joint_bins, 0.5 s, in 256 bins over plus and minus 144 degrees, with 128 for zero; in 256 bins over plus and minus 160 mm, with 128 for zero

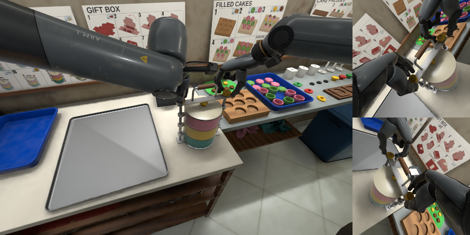R joints 118 97 -107 119 117 -49 -7, 545 -237 224, 0 0 -100, 71 70 0, 30, tips 16 24 124, 26 70 125, 6 70 125, -13 40 66. L joints 127 48 -103 118 82 -55 85, 523 -75 224, 0 1 -100, -96 28 0, 29, tips 17 -24 123, 26 -70 125, 6 -69 124, -13 -40 66. Torso joints 572. Base. Head -7 43. Camera 132 -10 512, 72 -9 -69, -12 -99 0

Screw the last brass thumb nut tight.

128 128 128 128 128 128 128 14 128 135 128 128 122 128 128 122 128 128 128 128 128 128 128 128 128 128 128 53 128 124 129 128 132 128 128 131 128 128 128 128 128 128 128 128 128 128
